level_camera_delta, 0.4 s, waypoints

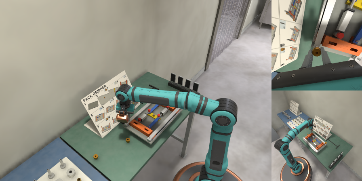R -83 1005 940, 0 100 0, 99 0 -17, 27. Base. Camera 1130, -1 63 77, 100 2 0

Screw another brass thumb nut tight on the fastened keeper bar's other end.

R500513500500501500489 B500500500
